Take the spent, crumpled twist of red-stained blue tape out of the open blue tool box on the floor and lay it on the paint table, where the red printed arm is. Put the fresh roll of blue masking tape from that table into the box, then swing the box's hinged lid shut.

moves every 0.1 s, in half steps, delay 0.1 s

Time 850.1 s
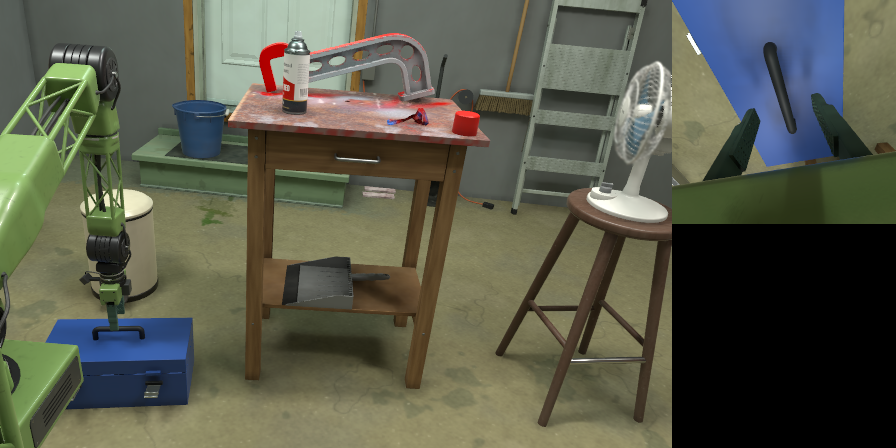C526 R361739564500600500485500599083e361560557

R500420500
R500440500
R500458500
R500476500
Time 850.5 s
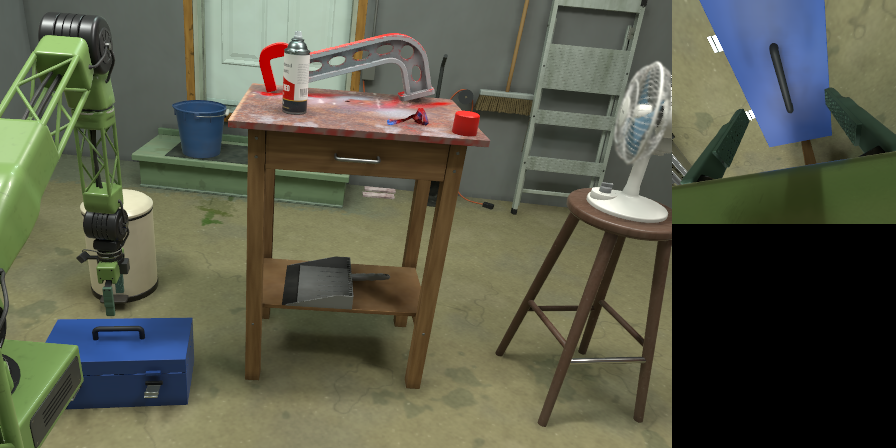C526 R361725564500600500485500599104e362547551

R500490500
hold
hold
hold
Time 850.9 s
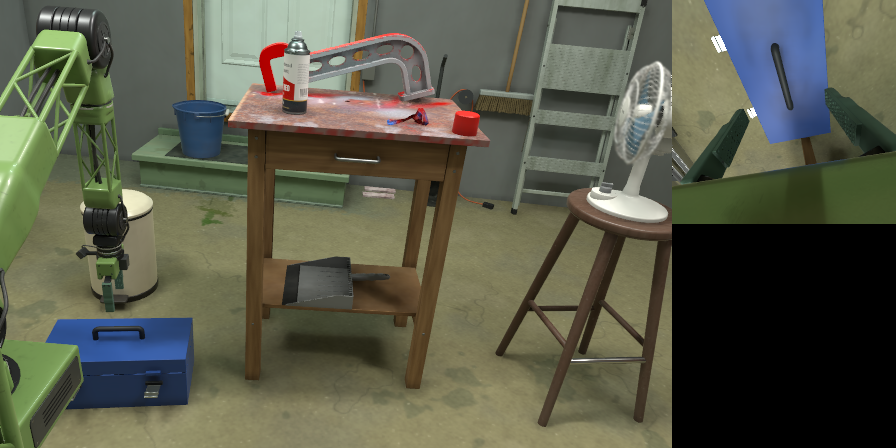C526 R361724564500600500485500599104e362545550

hold
hold
hold
hold
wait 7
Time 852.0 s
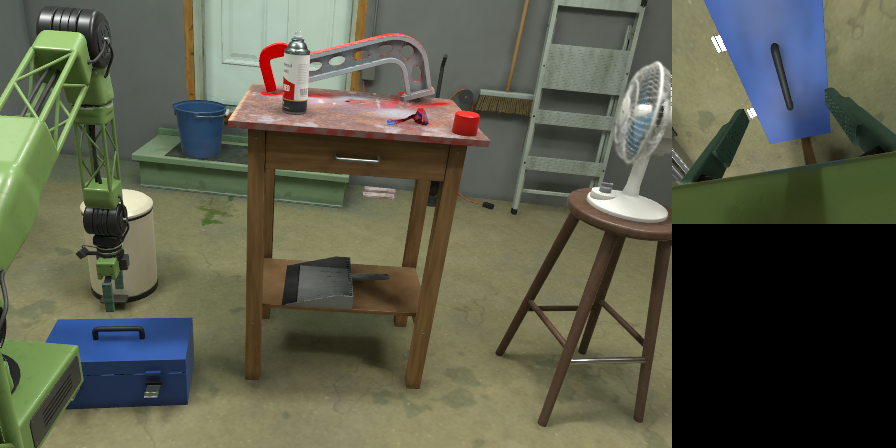C526 R361724564500600500485500599104e362546550

hold
hold
hold
hold
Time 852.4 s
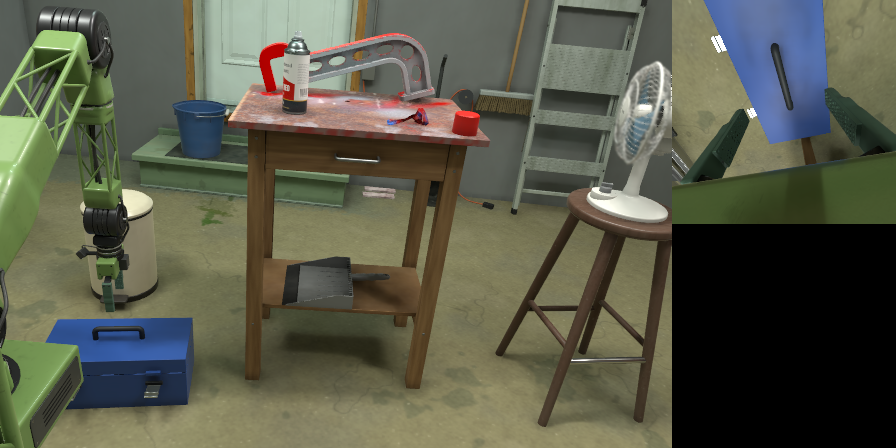C526 R361724564500600500485500599104e362546550

done
